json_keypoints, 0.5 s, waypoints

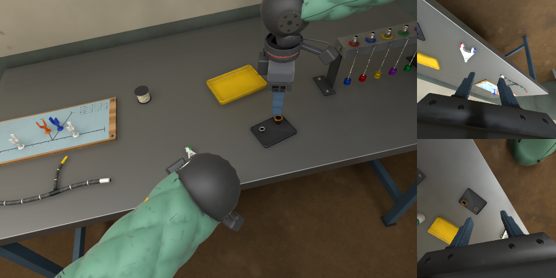R 680 -395 197, 0 0 -100, -48 88 0, 61. L 722 -109 174, 57 -16 -80, 21 98 -4, 51. Camera 455 40 670, 46 -42 -78, -76 -64 -11
{"right": {"points": [680.7, -394.9, 316.6, 699.8, -430.8, 196.7, 660.7, -359.9, 196.5]}, "left": {"points": [652.7, -89.2, 270.3, 729.3, -74.0, 172.5, 714.1, -143.3, 175.6]}}

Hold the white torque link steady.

{"right": {"points": [726.2, -312.3, 268.8, 749.5, -334.2, 148.8, 703.7, -289.5, 148.8]}, "left": {"points": [647.0, -158.8, 178.5, 751.5, -168.6, 114.5, 733.7, -218.5, 115.0]}}
